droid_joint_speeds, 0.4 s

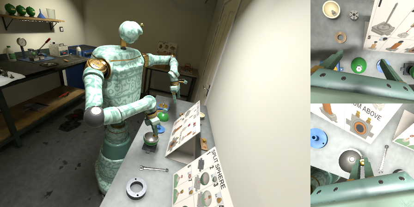R joints 63 44 -78 120 -155 96 -9, 419 -140 158, 29 14 -95, 79 -59 15, 12. L joints 97 68 -106 135 -143 90 51, 385 281 223, 34 4 -94, 11 -99 0, 110. Torso joints 466. Base. Camera 688 -801 733, -37 80 -47, 87 48 14

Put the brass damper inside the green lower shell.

[-0.31, -0.01, 0.03, -0.15, 0.35, -0.50, -0.35, 1.00, 0.00, 0.00, 0.00, 0.00, 0.00, 0.00, 0.00, 0.00, 0.000, 0.000, 0.000, 0.000]
